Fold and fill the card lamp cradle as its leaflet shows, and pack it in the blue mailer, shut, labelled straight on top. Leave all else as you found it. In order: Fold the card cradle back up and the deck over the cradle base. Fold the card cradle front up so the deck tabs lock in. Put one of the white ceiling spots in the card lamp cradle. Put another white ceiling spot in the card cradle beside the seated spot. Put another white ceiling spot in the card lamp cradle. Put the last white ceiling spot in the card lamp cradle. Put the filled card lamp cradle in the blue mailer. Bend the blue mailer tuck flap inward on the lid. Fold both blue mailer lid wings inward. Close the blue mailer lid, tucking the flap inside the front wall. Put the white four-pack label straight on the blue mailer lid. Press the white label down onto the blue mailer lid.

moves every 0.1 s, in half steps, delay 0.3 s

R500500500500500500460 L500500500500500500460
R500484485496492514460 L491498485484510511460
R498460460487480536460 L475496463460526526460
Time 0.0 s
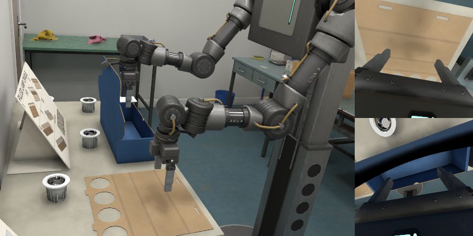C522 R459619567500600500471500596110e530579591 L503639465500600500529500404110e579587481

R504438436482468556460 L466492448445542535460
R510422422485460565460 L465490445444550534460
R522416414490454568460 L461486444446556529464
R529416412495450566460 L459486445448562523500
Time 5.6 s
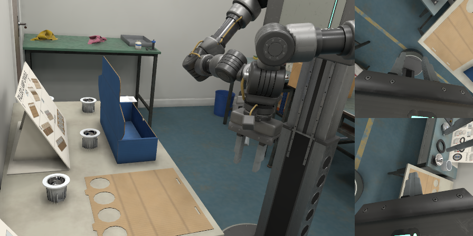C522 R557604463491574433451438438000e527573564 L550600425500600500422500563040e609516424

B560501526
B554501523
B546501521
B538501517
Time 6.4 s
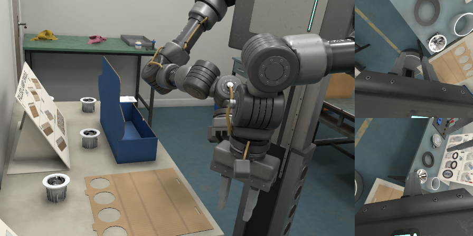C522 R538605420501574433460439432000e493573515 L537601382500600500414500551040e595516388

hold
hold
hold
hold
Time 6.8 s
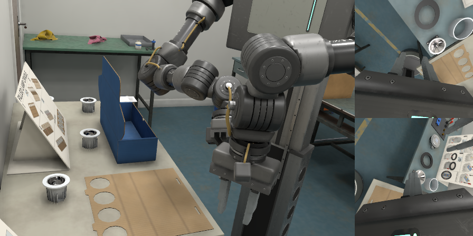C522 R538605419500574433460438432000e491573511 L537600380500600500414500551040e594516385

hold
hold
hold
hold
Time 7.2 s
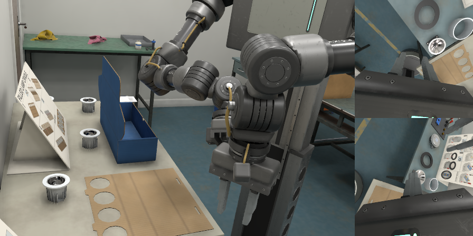C522 R537605418500574433460439432000e491573511 L536601380500600500414500551040e594516385

hold
B500500498
B498500490
B495500477
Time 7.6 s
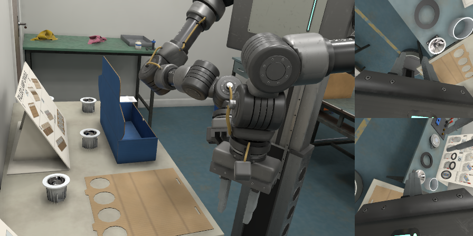C522 R537605419500574433460438432000e491573511 L537600380500600500414500551040e594516385

L498498504 B492500464
R498498506 B489500453
L496498505 B487501442
L498498504 B486501434
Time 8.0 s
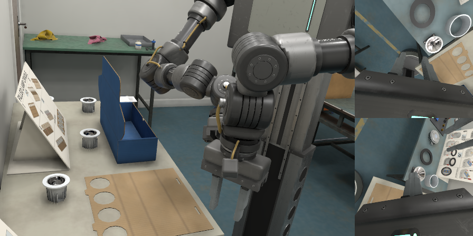C522 R534605422497574433457439434000e492573515 L531601384500600500416500554040e590516386

L498498504 B485501430
R499500502 B483501426
B483501424
B484501425
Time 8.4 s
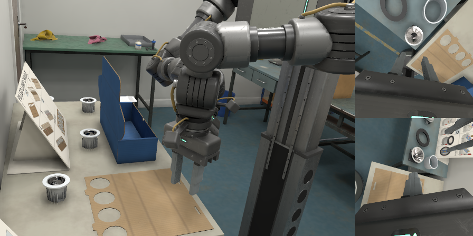C522 R520605440485574435446438442000e495573537 L511601403500600500427500569040e571516394

R502498501 B484501427
B484501431
B486501439
B489501448
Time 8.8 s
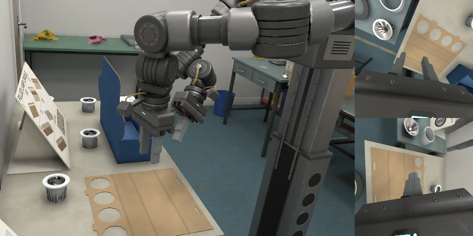C522 R508605465471574440435438456000e505573565 L490600431500600500445500583040e547516408

R502500496 B491501457
B493501470
L500502496 B496500482
R502500496
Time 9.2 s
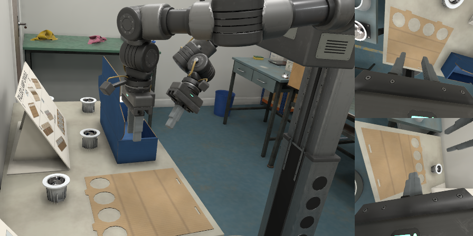C522 R503605486460574446428438469000e519573586 L480600455500600500460500592040e530516424

L502502494
hold
L501500498
hold
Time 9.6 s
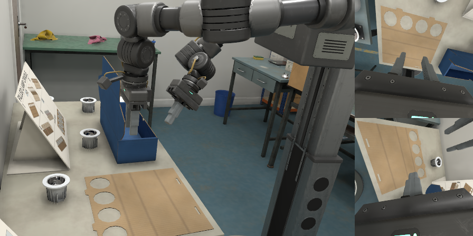C522 R502605491458574448426438472000e524573592 L477600462500600500465500594040e525516430

hold
hold
hold
hold
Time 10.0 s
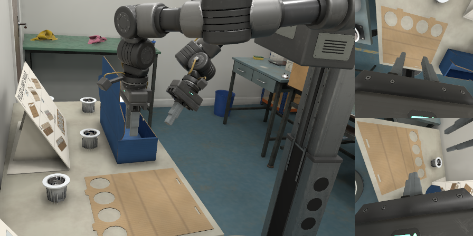C522 R502605491458574448426438472000e524573592 L478601461500600500464500593040e525516429

R500506500e500506500 L500506500e500506500
R500520500e500520500 L500520500e500520500
R500538500e499536502 L502538501e500538500
R500552500e498544504 L500552500e500548500
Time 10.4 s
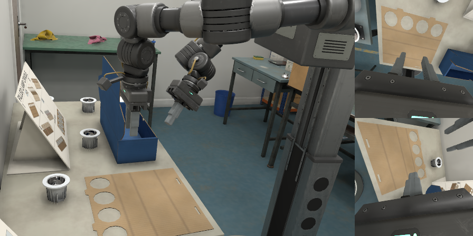C522 R502605491458574448426438472000e524573592 L478601461500600500464500593040e525516429

R500554500e498546506 L500554500e499552502
R500552500e498546504 L500552500e499550502
R500546500e499546502 L500546500e500546500
R502536501e502546496 L500536500e500540500
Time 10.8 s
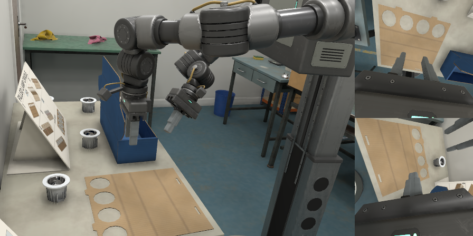C522 R502613491458574448426438472000e524579592 L478609461500600500464500593040e526523429

R502520501e503538493 L500520500e499528497
R501506498
hold
L502500501
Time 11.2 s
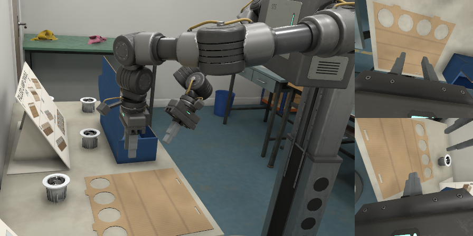C522 R502622491458574448426438472000e524588592 L478618461500600500464500593040e525532430

hold
hold
R496526498 L504514500497492492500e491496520
R491554496 L509530500495484487500e487500536
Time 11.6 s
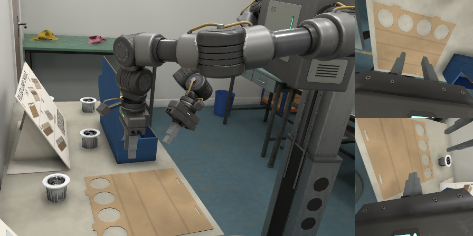C522 R502622490458574448426438472000e524590591 L478618461500600500464500593040e525534429

R486576496 L510562498492482488500e485510546
R483584495 L509590495e490524539
R483590493498498499500 L501606492499506506500e503542512
R484586491 L495602491508518517500e519560482
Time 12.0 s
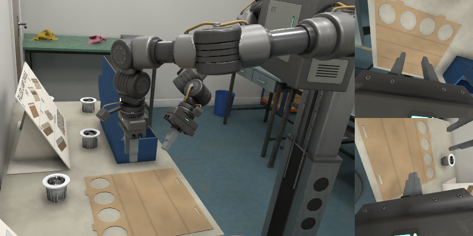C522 R501629490458574448426439472000e523589593 L479622461506600498458504591040e524533433

R492558494 L496566494509516515500
R497522497 L498526495
hold
R501500503
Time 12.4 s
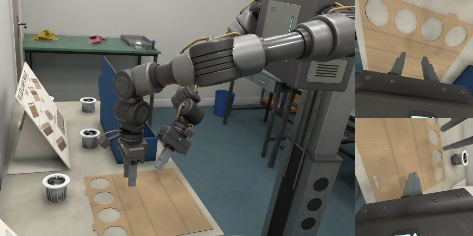C522 R498646489459574447426439471000e523589593 L479642460502600499462502593040e524541436

hold
hold
hold
R502500494 L502500496
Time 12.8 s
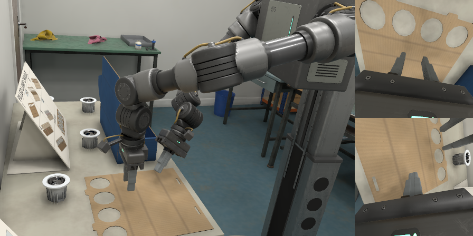C522 R498648489459574447426439472000e524590593 L479643460500600500464500593040e526544435

R504500495 L502500496
hold
hold
R498502499
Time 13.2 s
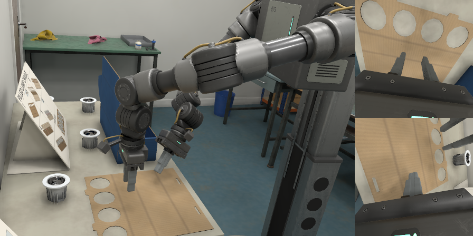C522 R498648488459574447426439471000e524590592 L479643459500600500464500593040e526544434

R494518498
R491536496499500502500
R493542497
R495536496
R497530497
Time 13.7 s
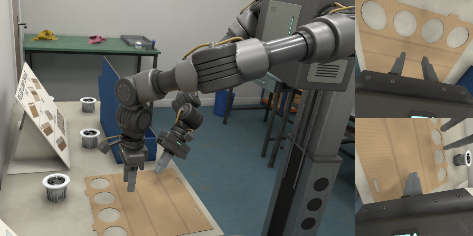C522 R498649488459574447426439471000e524590592 L479644459500600500464500593040e526544434

R503526499
R521516507 L499510502
R541512516 L499522502
R556512522 L501530503499500497500
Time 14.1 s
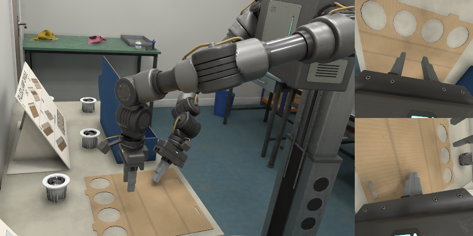C522 R496657487458574447427438472000e526591589 L479644459500600500464500593040e526544434

R559512524 L501528503
R561512526 L498516504
R557510525 L500506500
R537512516
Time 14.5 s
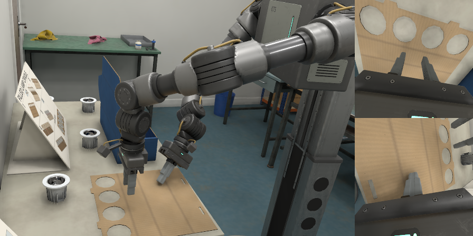C522 R502657488457573446427437473000e528593592 L479647459500600500464500593040e526546436

R513510506
hold
hold
hold
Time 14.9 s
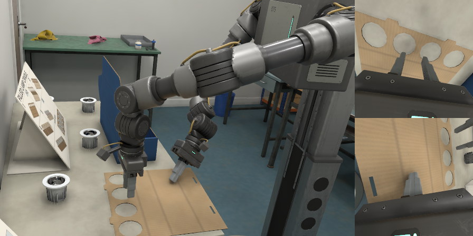C522 R511657492457573446427437473000e530595596 L479649459501600500464500593040e525548438

hold
R498492499503506497500 L491516505500508500500
R502476496502514496500e498498488 L484532511502512501500
R527472488501512498500 L485540513502512501500
